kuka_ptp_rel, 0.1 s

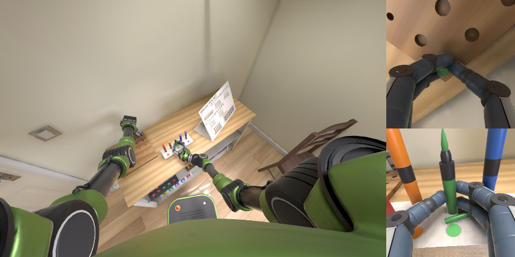R joints -19 3 53 113 -54 -37, 542 49 64, 88 46 -11, 46 -89 0, 8, tips 0 -13 144, 12 12 146, -12 12 146. L joints 10 37 35 -29 -52 -112, 677 345 38, 0 -16 -99, 47 87 -14, 1, tips 0 7 145, 12 -6 145, -12 -16 148. Torso joints 747. Base. Camera 104 -10 939, 53 -8 -84, -15 -99 0

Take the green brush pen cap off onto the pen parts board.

R: PTP_REL {A1 0.01, A2 0.07, A3 -0.10, A4 0.00, A5 -0.01, A6 -0.01}
R: GRIP(0.0)
L: PTP_REL {A1 0.01, A2 0.45, A3 -1.18, A4 -0.30, A5 0.62, A6 0.46}
L: GRIP(0.0)
